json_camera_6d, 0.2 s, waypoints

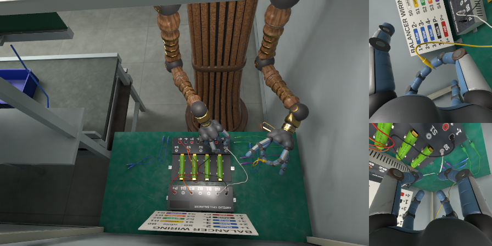R 190 120 1285, 42 66 62, 89 -20 -40, 60, tips 0 -40 179, 40 0 179, 0 40 179, -40 0 179. L 383 192 1067, -50 86 9, -30 -27 92, 5, tips 0 15 161, 115 0 177, 0 -9 159, -116 0 177. Base. Camera 1466, -10 -39 -92
{"right": {"position": [0.190, 0.120, 1.285], "rotation": [0.137, -0.722, 0.678, 0.895, -0.203, -0.398], "gripper": 0.060, "thumb": [0.000, -0.040, 0.179], "index": [0.040, 0.000, 0.179], "middle": [0.000, 0.040, 0.179], "ring": [-0.040, 0.000, 0.179]}, "left": {"position": [0.383, 0.192, 1.067], "rotation": [-0.811, -0.435, -0.392, -0.299, -0.267, 0.916], "gripper": 0.005, "thumb": [0.000, 0.015, 0.161], "index": [0.115, 0.000, 0.177], "middle": [0.000, -0.009, 0.159], "ring": [-0.116, 0.000, 0.177]}, "base": [0.000, 0.000, 0.000]}

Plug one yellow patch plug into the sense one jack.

{"right": {"position": [0.190, 0.120, 1.285], "rotation": [0.137, -0.722, 0.678, 0.895, -0.204, -0.397], "gripper": 0.060, "thumb": [0.000, -0.040, 0.179], "index": [0.040, 0.000, 0.179], "middle": [0.000, 0.040, 0.179], "ring": [-0.040, 0.000, 0.179]}, "left": {"position": [0.371, 0.189, 1.039], "rotation": [-0.806, -0.522, -0.279, -0.244, -0.136, 0.960], "gripper": 0.000, "thumb": [0.000, 0.004, 0.153], "index": [0.116, 0.000, 0.177], "middle": [0.000, 0.005, 0.148], "ring": [-0.116, 0.000, 0.177]}, "base": [0.000, 0.000, 0.000]}
